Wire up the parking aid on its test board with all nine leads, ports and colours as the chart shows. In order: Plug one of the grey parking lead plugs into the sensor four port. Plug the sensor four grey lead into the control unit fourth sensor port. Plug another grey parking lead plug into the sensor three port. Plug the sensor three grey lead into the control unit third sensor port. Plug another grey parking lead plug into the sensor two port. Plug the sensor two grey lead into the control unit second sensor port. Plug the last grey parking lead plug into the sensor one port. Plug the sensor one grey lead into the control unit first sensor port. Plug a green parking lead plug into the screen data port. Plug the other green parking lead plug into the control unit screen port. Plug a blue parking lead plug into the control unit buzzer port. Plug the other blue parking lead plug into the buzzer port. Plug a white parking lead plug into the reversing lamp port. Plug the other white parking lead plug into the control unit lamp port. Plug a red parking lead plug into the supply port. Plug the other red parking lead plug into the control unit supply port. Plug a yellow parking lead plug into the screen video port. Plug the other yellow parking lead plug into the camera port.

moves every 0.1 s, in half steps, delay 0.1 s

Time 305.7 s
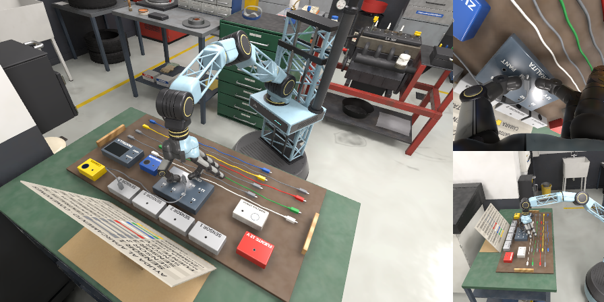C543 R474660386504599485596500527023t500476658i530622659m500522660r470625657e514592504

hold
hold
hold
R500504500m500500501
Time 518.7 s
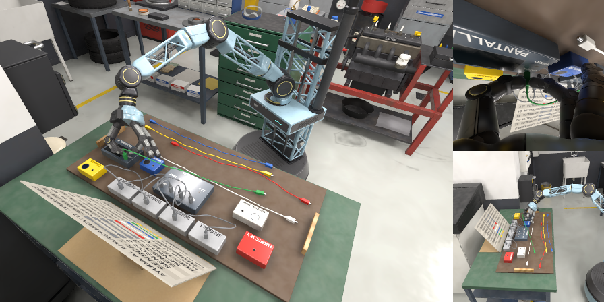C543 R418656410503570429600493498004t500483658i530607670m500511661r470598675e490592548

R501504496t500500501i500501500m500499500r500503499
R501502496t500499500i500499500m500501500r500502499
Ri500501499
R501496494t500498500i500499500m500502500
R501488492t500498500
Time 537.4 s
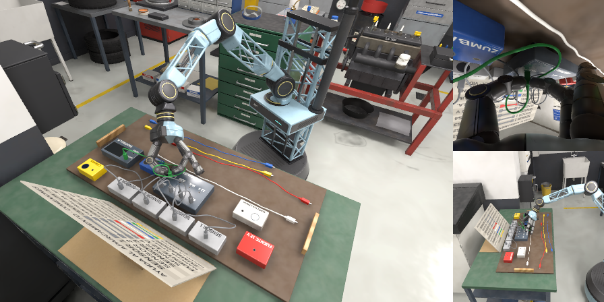C543 R462656390515567427599493513005t500484658i530604673m500512660r470595676e498584543

R498480514t500499499i500499501m500502500
R494454533t500498500i500501499m500502500r500502499
R493422550t500495500i500508495m500506500r500511494
R500408555503504494500t500492500i500513491m500509500r500517491
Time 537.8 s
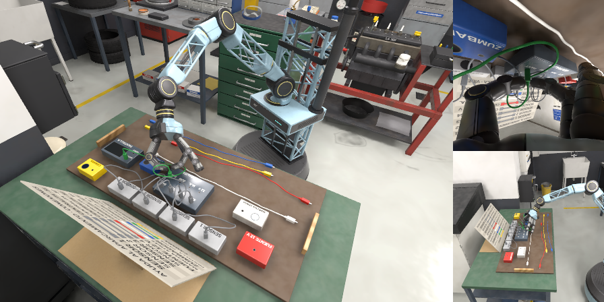C543 R462650394515567427599493513009t500482657i530604673m500514660r470596676e500579549

R534412547510512477500t500494500i500516488r500519488
R572430531515524460500t500497500r500516489
R590458518521530449500i500509493r500512490
R589480514524532445500i500509492r500508493
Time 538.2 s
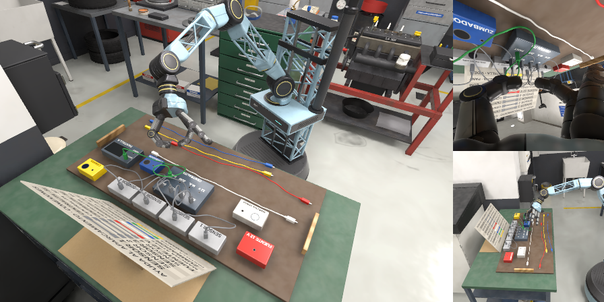C543 R471634402519569430596473500023t500476657i530617663m500522660r470618663e511568553

R581494510528534446500i500505496r500505496
R581496510528534446500i500503497
R581494510529534448500
R579498512531534451500
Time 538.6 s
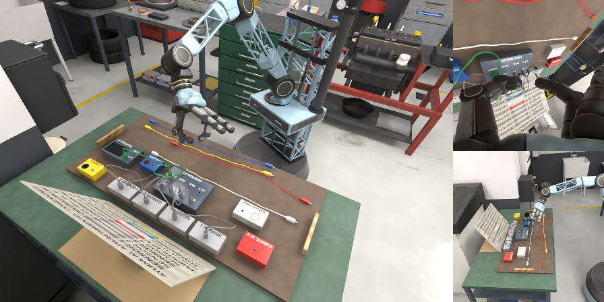C543 R488632405530572437576442470023t500476657i530624658m500522660r470625657e520562550

R579498510531534451500
R577500512533536451500
R577502512535536453500
R579504510536534456500
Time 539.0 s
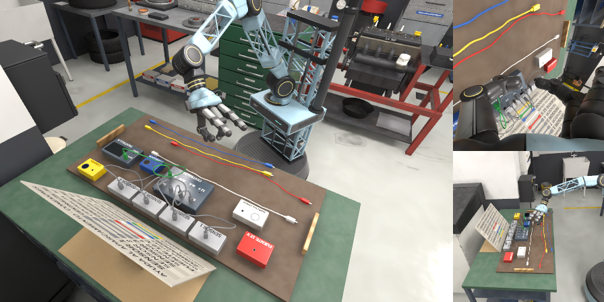C543 R502632407539573444546432443023t500476657i530624657m500522660r470625657e526559548

R579506510536534456500
R581512512538534456500
R583518513540536456500
R587526511542536459500
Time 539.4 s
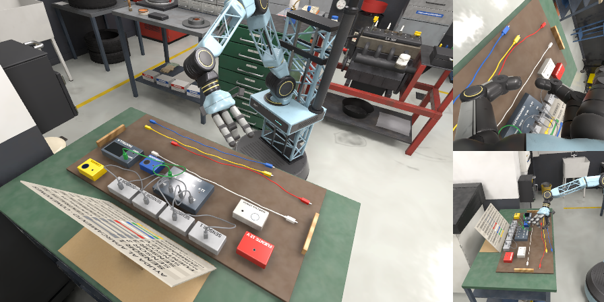C543 R519633409549573451507441419023t500476657i530624657m500522660r470625657e532556546

R589542512542534459500
R593558512541532463500
R583574513536526470500
R569578510526518478500
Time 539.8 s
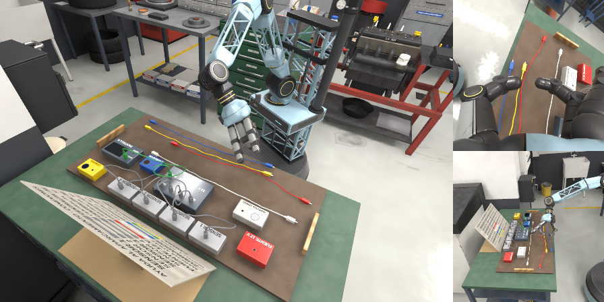C543 R540643412559570460468475409023t500476657i530624657m500522660r470624657e537555542

R545572508515510486500
R530556505507504495500
R516530503502502498500
R506510501
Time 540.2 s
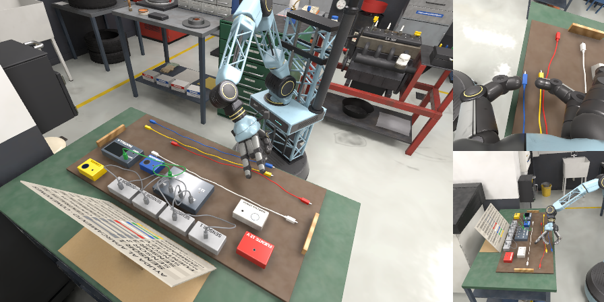C543 R549657414563569463460487409023t500476657i530624657m500522660r470624657e535557539

hold
hold
hold
R498518500502500500500
R498536500504502501500
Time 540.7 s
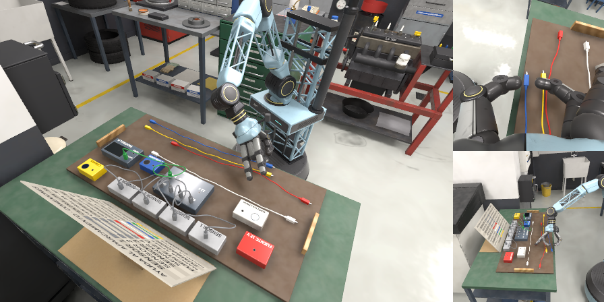C543 R550657414563569463460487409023t500476657i530624657m500522660r470624657e535557539

R498544500
R500536500
R500522502
R502510500
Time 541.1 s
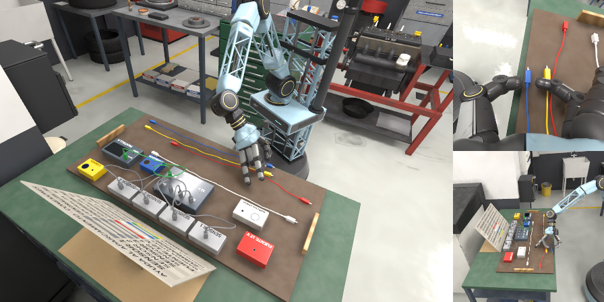C543 R549665413562569464459489409023t500476657i530624657m500522660r470624657e532559536

Rr500502498
R500500500
hold
hold
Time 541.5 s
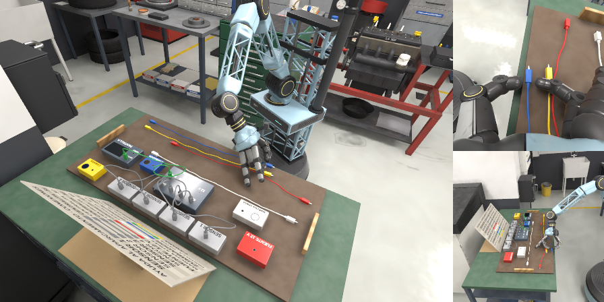C543 R550666414562569463459489409023t500476657i530624657m500522660r470625657e532560536

Rt500502500m500498500r500499500
Rt500505500m500495500
Rm500495500
Rt500504500m500495500
Rt500503500m500495500
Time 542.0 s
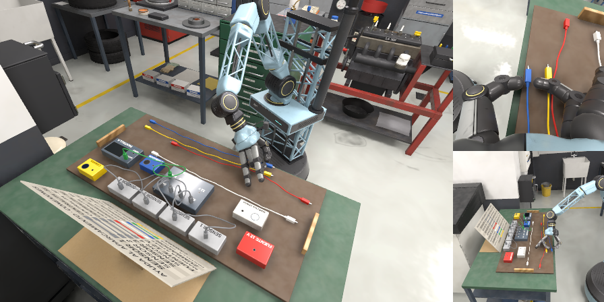C543 R549666414562569463459488409015t500480657i530624657m500518660r470622659e532560536

Rt500503500m500495500
Rt500503500m500495500
Rt500504500m500498500
Rt500499500
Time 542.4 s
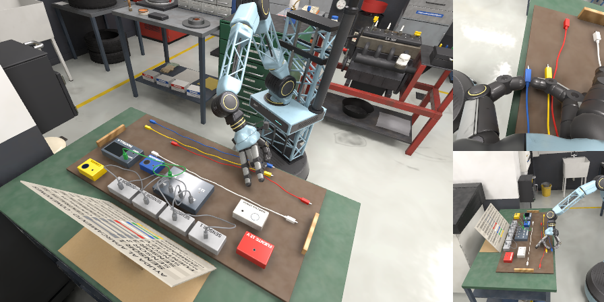C543 R549666414562569463459488410008t500482658i530624657m500513661r470622659e532559536

Rt500504497i500497503m500490494r500501499
Rt500510493i500493506m500481488r500497502
Rt500514491i500493506m500477484r500493505
Ri500492506m500478485r500491507
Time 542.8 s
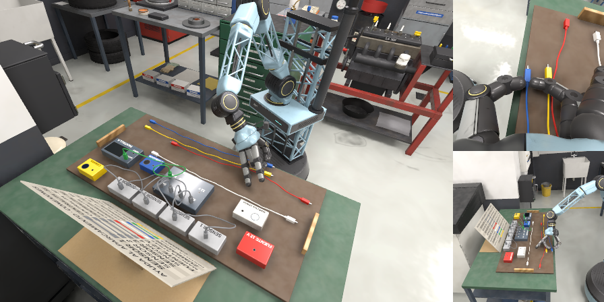C543 R549666414562569463459488410005t500483658i530622660m500511659r470621660e532559536

R502496500t500516490i500492506m500477485r500491507
R504490501i500492506r500491507
R504482501i500492505
R504474499i500492505r500495503
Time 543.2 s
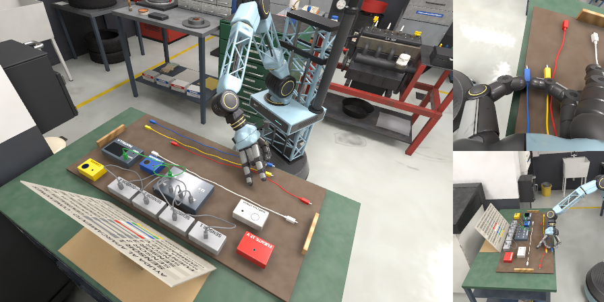C543 R549664414561570463459487410005t500483658i530611668m500511660r470612668e533559537

R504470499i500492505
R504470499t500513492i500492505m500481488r500499500
R502476498t500509494i500492504m500486492r500501499
R500482498t500507496i500496502m500489495r500504498
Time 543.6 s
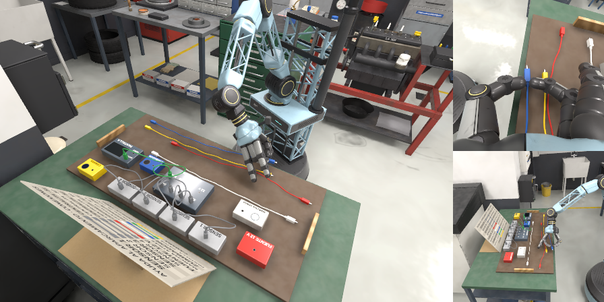C543 R550658413562569463459489409005t500483658i530601674m500511660r470602674e535557538

R500490500i500498501
Ri500498500m500489494r500506496
hold
hold
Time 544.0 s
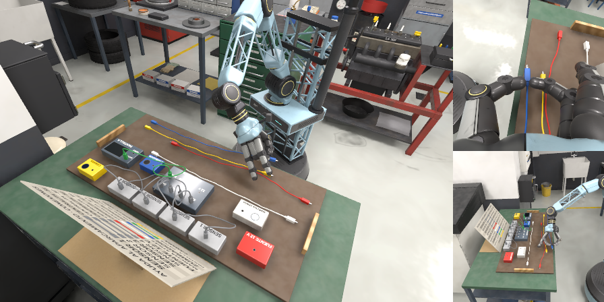C543 R550657413562569463459489409005t500483658i530596676m500511660r470603673e536557538

R485480493497496508500i500499501r500505497
R466460486493494517500
R447450480487490530500t500508495m500488493
R432452474484488542500t500507496i500499500m500489494
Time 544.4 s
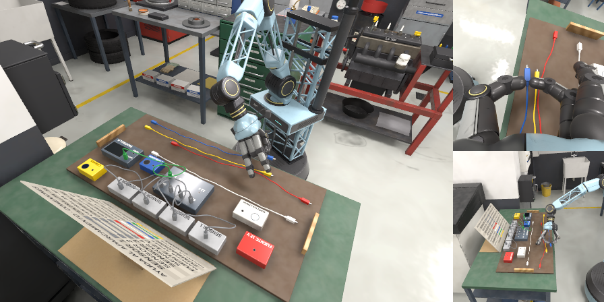C543 R544650411556574462465480409005t500483658i530595677m500511660r470607671e538555539

R420458470483484552500
R416466467482482556500t500509495m500487492
R416476467484480558500t500510494m500484490
R416484467485480560500t500512493m500482489
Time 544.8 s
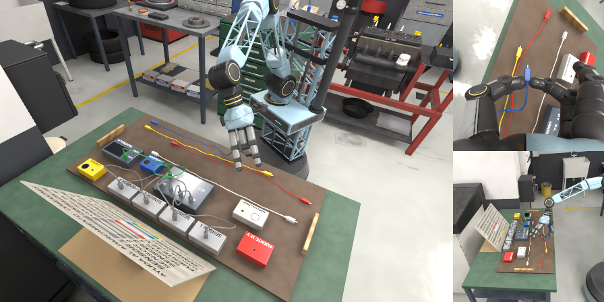C543 R527644404531586458488460409004t500483658i530594676m500511660r470607671e543554539

R420488468487478561500t500513492m500480487
R420492468489478561500t500515491m500477485
R422498468491478561500t500515490m500476484
R422500468495478564500
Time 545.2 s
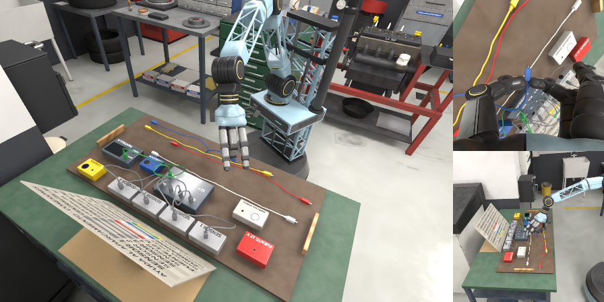C543 R510642397501589454521455413004t500484658i530594676m500511660r470607671e546553536

R418502467497480564500
R417504465499480563500
R415510467503480563500
R413514466505482562500
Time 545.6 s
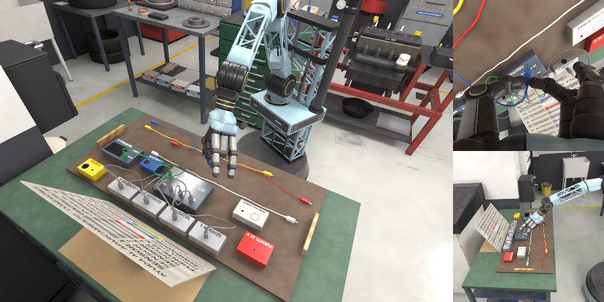C543 R491643391471583452551471419004t500484658i530594676m500511660r470607671e550555529

R418520467504484556500
R422522470504488547500
R437524477504492533500
R454522482502496521500
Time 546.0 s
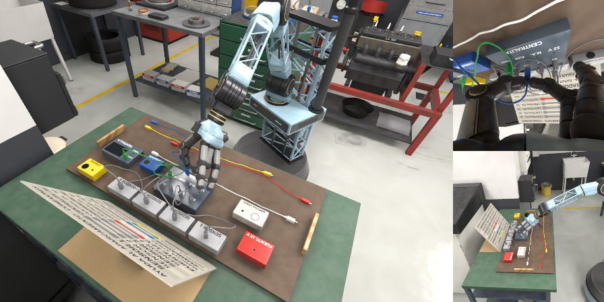C543 R475647384451572451564493424004t500484658i530594676m500511660r470607671e551559519

R475514492
R492506497499500506500
R498502500t500514491m500479485
Rt500511493i500497501m500484489r500499501
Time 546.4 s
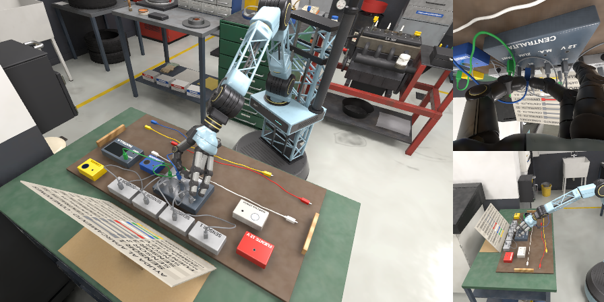C543 R472648383447569451565496424004t500484658i530594676m500511660r470607671e552560517

Rt500507495i500496502m500489493r500498501
Ri500498501r500499500
Ri500501500
Ri500502499r500498501
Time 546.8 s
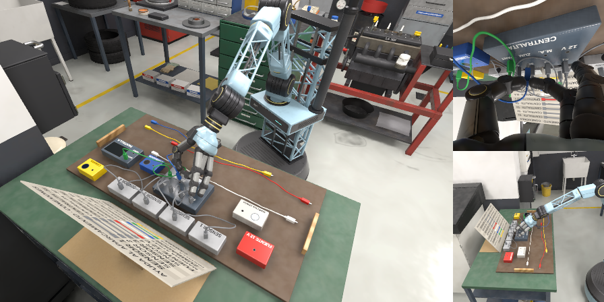C543 R472649383447569451565496424004t500483658i530592677m500511660r470605672e552560516

Ri500502499r500495502
Ri500515492r500511492
Ri500515492r500514491
Ri500515492r500514490
Ri500514491r500513490
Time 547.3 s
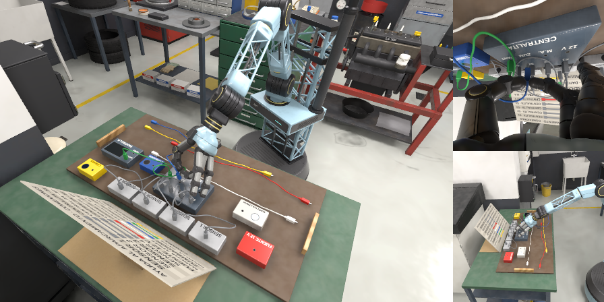C543 R472649383447569451565496424004t500484658i530604672m500511660r470613667e552560516

Rt500507496i500514490r500510492
Ri500513489
Ri500510492
Rm500490494r500502498
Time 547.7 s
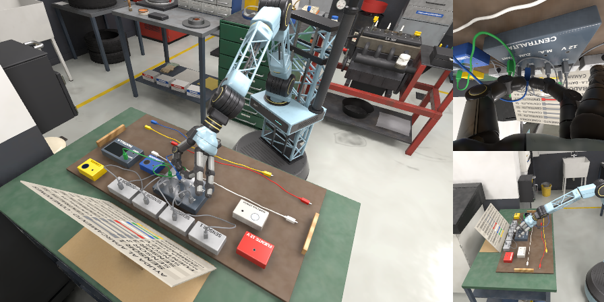C543 R472649383447569451565496424004t500484658i530622659m500511660r470625657e552560516

hold
hold
hold
hold
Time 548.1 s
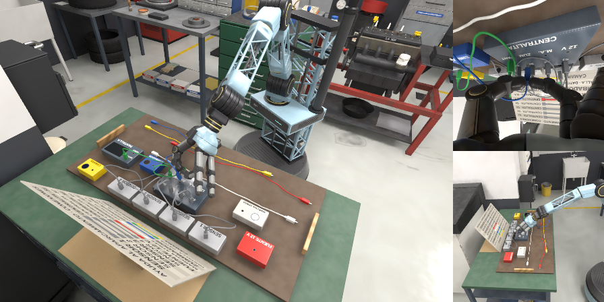C543 R472649383447569451565496424004t500484658i530626655m500511660r470625657e552560516

hold
hold
hold
hold
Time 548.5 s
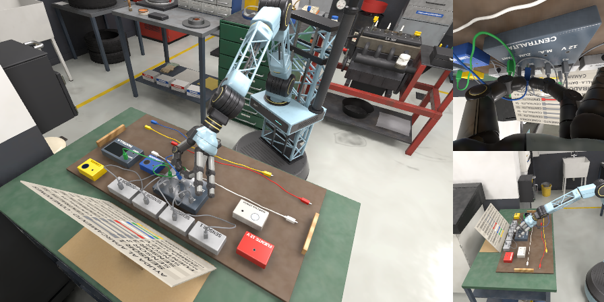C543 R472649383447569451565496424004t500484658i530626655m500510660r470625657e552560516

hold
hold
hold
hold
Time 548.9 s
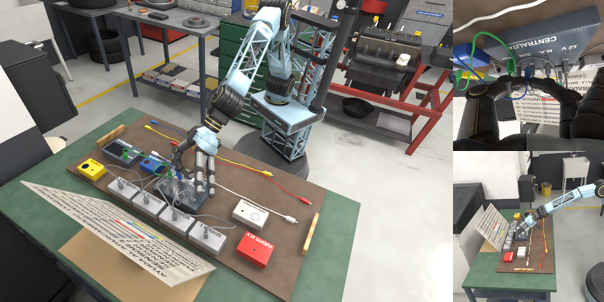C543 R472649383447569451565496424003t500484658i530626655m500510660r470625657e552560516

hold
hold
hold
hold
